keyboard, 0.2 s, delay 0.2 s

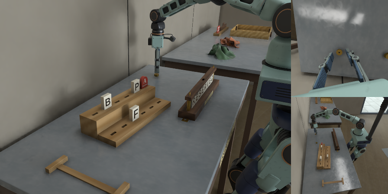R 71 439 1374, 1 100 0, -7 1 -100, 50. Base. Camera 1292, 0 41 91, 100 -1 0

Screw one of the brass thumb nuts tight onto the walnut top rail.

> a2 f14 w1 x8
